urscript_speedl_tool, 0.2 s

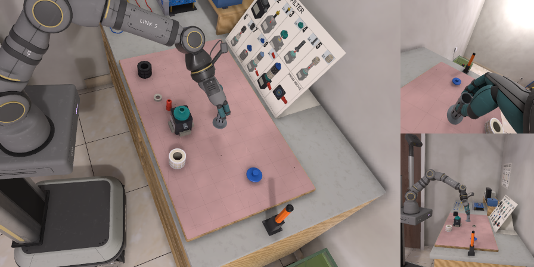R 129 691 534, 35 93 11, 30 0 -95, 19, tips 13 22 104, 17 54 105, 3 55 105. Camera 856, 8 84 54, 100 -9 0

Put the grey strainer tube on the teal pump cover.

speedl(in_tool([-0.138, -0.133, -0.152, 0.05, -0.04, -0.15]), a=5)
rq_move(242)
set_thumb([0.000, 0.005, 0.001])
set_index([0.000, 0.000, 0.000])
set_middle([0.000, 0.000, 0.000])
